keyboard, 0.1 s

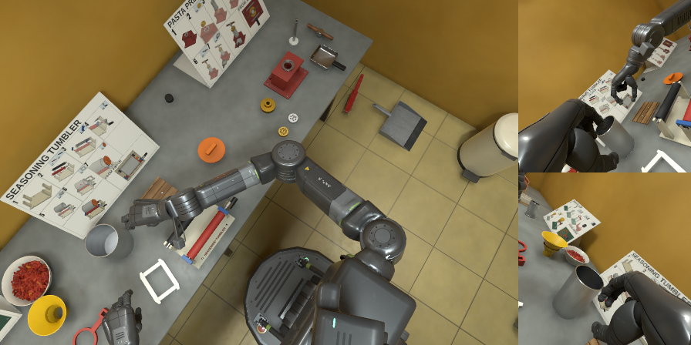R -364 1050 153, -37 93 -6, -92 -37 -7, 32, tips 15 24 124, 24 70 125, 6 70 125, -10 40 66, -22 39 60. L -340 986 -67, -16 89 43, 31 46 -83, 25, tips 15 -19 124, 15 -75 125, 6 -44 74, -10 -40 66, -21 -39 60. Base. Camera 1225, -1 96 29, 100 1 0

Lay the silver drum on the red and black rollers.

R> a18 r1 s8 q1 l1
